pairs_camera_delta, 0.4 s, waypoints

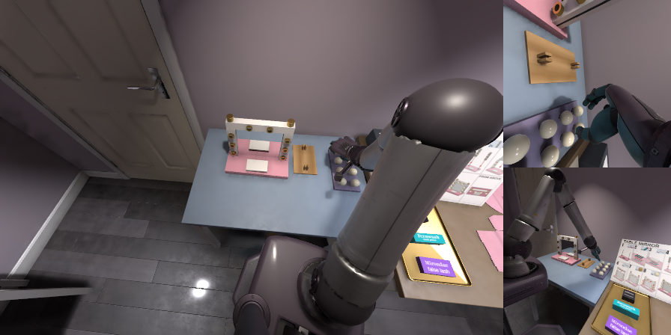R 388 -57 796, 46 18 87, -56 -70 44, 44, tips 15 17 125, 24 76 126, 6 77 125, -10 40 66, -22 39 59. Base. Camera 745, 0 -53 -85

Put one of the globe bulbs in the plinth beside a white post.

position x=+15 y=+22 z=+55 rotation rx=+0.5 ry=-1.0 rz=-3.2 thumb thumb_x=+0 thumb_y=-1 thumb_z=+0 index index_x=+0 index_y=+0 index_z=+0 ring ring_x=+0 ring_y=+0 ring_z=+0 little little_x=+1 little_y=+0 little_z=-1 | base forward=+0 left=+0 turn_left=+0.0
